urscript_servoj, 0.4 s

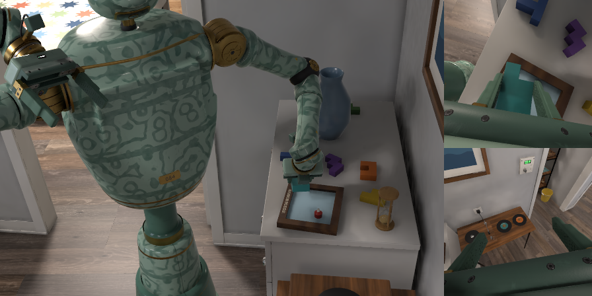R joints 103 63 -45 129 -125 108 -6, 378 -221 665, 77 34 -54, 52 -82 24, 110. L joints -9 60 -28 115 100 -134 60, 143 408 89, -49 24 -84, 46 89 -1, 50. Torso joints 605. Base. Camera 1218 -349 1118, -75 35 -57, 47 88 -7
servoj([1.7980, 1.0964, -0.7877, 2.2471, -2.1800, 1.8789, -0.0983]) # right
rq_move(0) # right
servoj([-0.1636, 1.0495, -0.4959, 2.0134, 1.7525, -2.3352, 1.0395]) # left
rq_move(138) # left
set_torso([0.605])
set_base([0.000, 0.000, 0.0000])

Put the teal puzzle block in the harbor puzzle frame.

servoj([1.7960, 1.0971, -0.7871, 2.2487, -2.1798, 1.8772, -0.0970]) # right
servoj([0.0692, 0.9905, -0.8422, 1.9425, 1.8006, -2.5900, 1.1167]) # left
rq_move(161) # left
set_base([0.000, 0.000, -0.0007])
